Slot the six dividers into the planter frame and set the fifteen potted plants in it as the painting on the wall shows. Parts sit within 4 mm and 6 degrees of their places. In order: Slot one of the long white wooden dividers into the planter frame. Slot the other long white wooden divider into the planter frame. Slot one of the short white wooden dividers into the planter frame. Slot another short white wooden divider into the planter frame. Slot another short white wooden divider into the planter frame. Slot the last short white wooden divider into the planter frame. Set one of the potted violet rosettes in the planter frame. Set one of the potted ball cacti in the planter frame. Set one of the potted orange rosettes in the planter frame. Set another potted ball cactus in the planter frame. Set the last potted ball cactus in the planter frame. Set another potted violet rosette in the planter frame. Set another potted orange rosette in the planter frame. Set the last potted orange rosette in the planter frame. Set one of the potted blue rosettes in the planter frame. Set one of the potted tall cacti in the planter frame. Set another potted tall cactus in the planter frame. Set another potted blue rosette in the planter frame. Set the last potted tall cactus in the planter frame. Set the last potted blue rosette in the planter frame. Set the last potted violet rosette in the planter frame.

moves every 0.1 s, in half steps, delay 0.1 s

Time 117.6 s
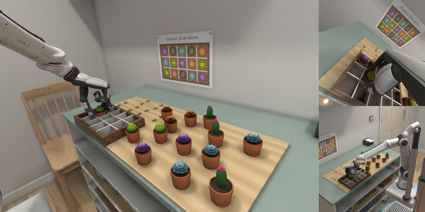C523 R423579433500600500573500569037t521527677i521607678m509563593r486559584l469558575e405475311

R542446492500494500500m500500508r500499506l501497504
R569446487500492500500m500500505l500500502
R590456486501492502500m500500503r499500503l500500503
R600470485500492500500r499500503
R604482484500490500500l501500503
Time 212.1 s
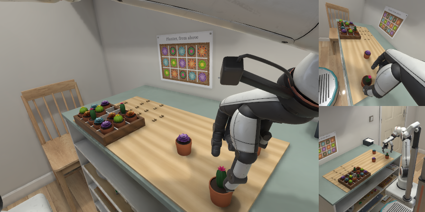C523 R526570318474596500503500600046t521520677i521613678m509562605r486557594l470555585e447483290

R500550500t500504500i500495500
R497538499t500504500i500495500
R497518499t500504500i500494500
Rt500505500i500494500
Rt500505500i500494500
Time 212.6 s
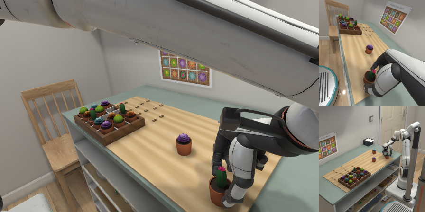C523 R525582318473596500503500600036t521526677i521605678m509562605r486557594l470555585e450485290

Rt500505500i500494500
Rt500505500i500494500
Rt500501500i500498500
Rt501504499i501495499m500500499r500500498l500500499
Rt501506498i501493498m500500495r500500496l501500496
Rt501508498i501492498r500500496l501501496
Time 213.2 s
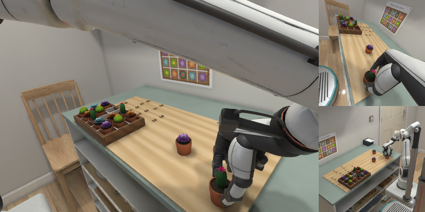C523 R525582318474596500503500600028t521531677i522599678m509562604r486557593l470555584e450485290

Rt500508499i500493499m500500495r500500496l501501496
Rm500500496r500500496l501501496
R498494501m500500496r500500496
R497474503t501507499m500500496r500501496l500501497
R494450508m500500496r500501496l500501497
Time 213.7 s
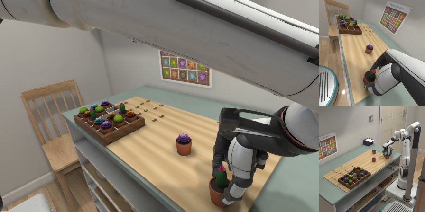C523 R525581318474596500503500600028t521532676i521599678m509562596r486557586l470557577e450485290

R480432528
R462430549m500501497r499502498l500501498
R447438569
R439452580
R434466586
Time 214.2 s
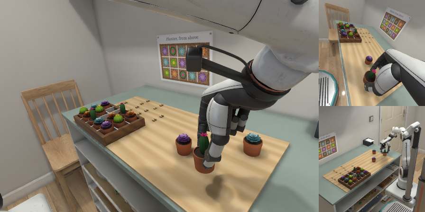C523 R517565330474597500503501600028t521532676i521599678m509563591r486559582l469558574e439480293

R439476580
R462486549
R486494515
hold
R501500497
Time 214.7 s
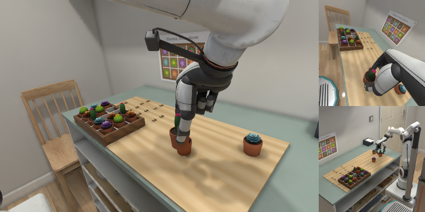C523 R507561343474597500503501600028t521532676i521599678m509563591r486559582l469559574e428476296

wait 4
R500498500
hold
hold
hold
R472494535
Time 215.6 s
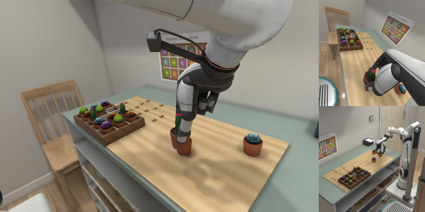C523 R507561343474597500503500600028t521532676i521599678m509563591r486559582l469559574e428476296

R445488574
R430486591
R431486589
R431486589
R433488588
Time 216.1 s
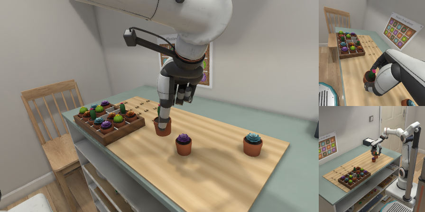C523 R494559360474597499503501600028t521532676i521599678m509563591r486559582l469559574e419474297

R433488588
R433488588
R431486589
R431488589
R433488588
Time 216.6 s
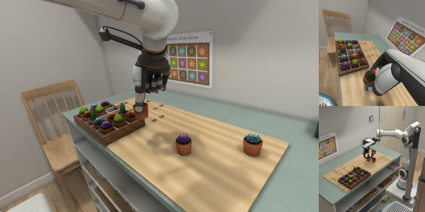C523 R477556384474597499503502600028t521532676i521599678m509563591r486559582l469559574e413474297

R433488588
R434488586
R432488586
R431488589
R431492589
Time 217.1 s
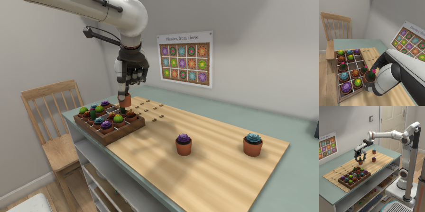C523 R459554408474597499503502600028t521532676i521599678m509563591r486559582l469559574e412474300

R435498588
R435508588
R436520585
R440534579
R454548562
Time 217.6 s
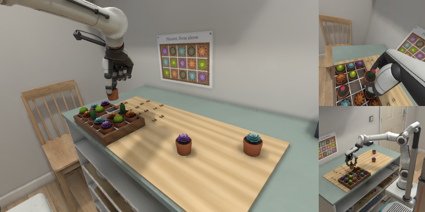C523 R441556432474597499503502600028t521532676i521599678m509563591r486559582l469559574e415475310

R468556543
R482550523
R492542509
R500522500
hold
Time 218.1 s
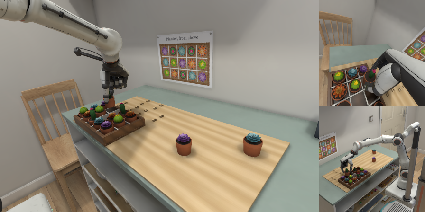C523 R433569443474597499503501600028t521532676i521599678m509563591r486559582l469559574e416478318

Rt499507499i501492498r500501499
hold
hold
hold
hold
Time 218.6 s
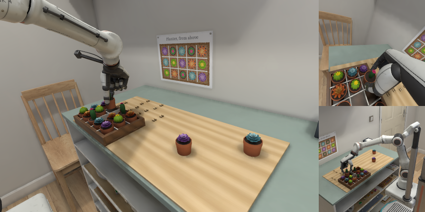C523 R433570443474597500503501600028t520531677i521598678m509563591r486560581l469559574e417478318

R501496496
hold
Rt502507499
hold
hold
R497510499
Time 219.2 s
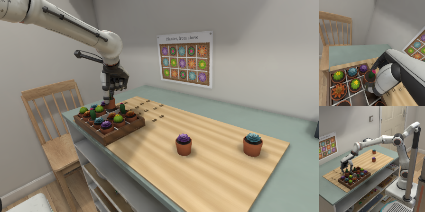C523 R433570443474597500503501600028t521531677i521598678m509563591r486560581l469559574e416478318

R498524501
R498534501
R499536498
R501530496
R501522497
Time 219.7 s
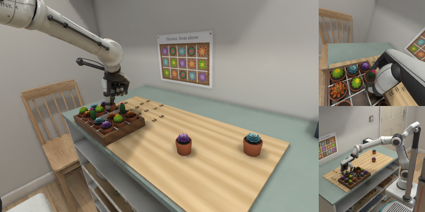C523 R433578443474597500503501600028t521531677i521598678m509563591r486560581l469559574e417479321

R501508497
hold
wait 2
R499502498t500504500i501497500
Rt499500500i500499500
Rt500499500i500501500
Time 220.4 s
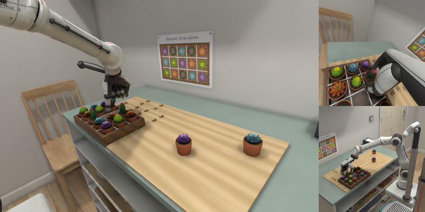C523 R433580443474597500503501600029t522531677i521599678m509563591r486560581l469559574e418479322

Rt500498500i500501500
R499498498t500497500i500502500
R501494496t500496500i500503500
R502476495t500491500i500512500m500499505r500498503l500499502
R508454493t500490500i500514500m500500508r500498506l500499505
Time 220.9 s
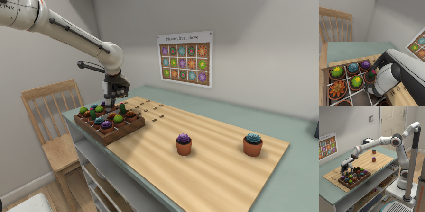C523 R433580443474597500503501600033t521528677i521601678m509563591r486560581l469559574e418479321

R522430484501500497500t500494500i500509500m500499510r500499505l500499504
R538422470m500500508l502497505
R557426457501500496500m500500505r500500503l501498505
R571444446499500496500m500500503l501498504
R581462441499500496500r500500503l500500503
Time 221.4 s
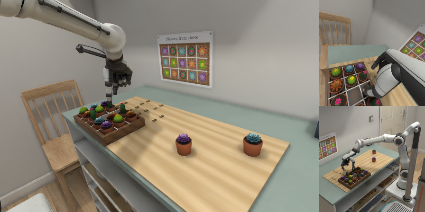C523 R441563438477597501503499600047t521519677i521614678m509562604r486558588l470555581e416476314

R586478437498500494500r500500503
R586490437r500500503l500501502
R588496436498498494500r500499502
R590504436498498494500
R588506436498500494500
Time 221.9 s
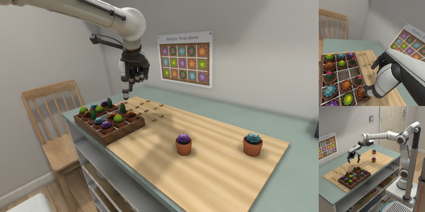C523 R464558422480598501503499600047t521519677i521614678m509562605r486558593l469555585e418475308

R588508436498500494500r500500501
R586506437498500494500
R588508436498500494500
R590508436498500494500
R586508437496500495500
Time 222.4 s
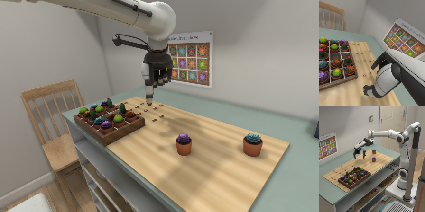C523 R488559405485599502503499600047t521519677i521614678m509562605r486557594l469556585e423476307

R586506437497500492500
R587506439
R586508437498500494500
R586508437498500494500
R585506439498500494500
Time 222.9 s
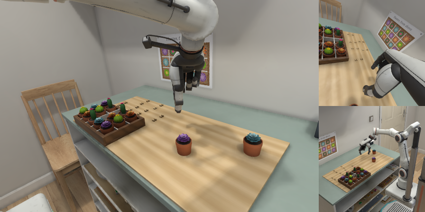C523 R512562389490599501503500600047t521519677i521614678m509562605r486557594l469556585e433479307

R587506439498500494500
R584508438497500492500
R586508437499500492500
R583510440500500494500
R584514438498500494500
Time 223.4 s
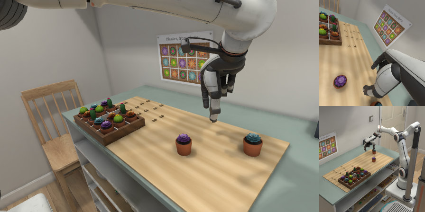C523 R536564372495600500503500600047t521519677i521614678m509562605r486557594l469556585e446484306

R581516441498500494500
R571516448500500494500
R559520457
R542522469499500496500
R525524481499500496500
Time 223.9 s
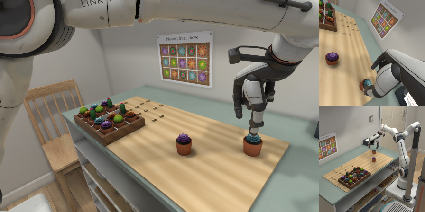C523 R557569357498600500503500600047t521519677i521614678m509562605r486557594l469556585e461493304

R510514492
hold
hold
hold
hold
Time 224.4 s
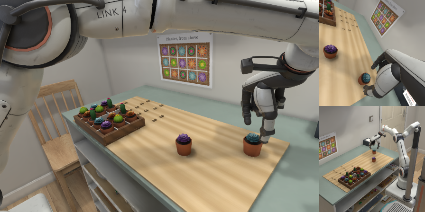C523 R561572355500600500503500600047t521519677i521614678m509562605r486557594l469556585e464496303

R496498501
R494498502
hold
hold
hold
R499520498500502500500t500505500i500495500
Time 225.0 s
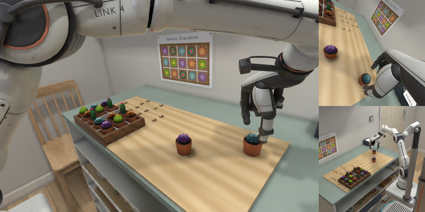C523 R560572355500600500503500600047t521519677i521614678m509562605r486557594l469556585e463495303

R499540498
R499546498t500505500i500495500
R497536499t500504500i500494500
R497520499t500504500i500494500
Rt500504500i500494500
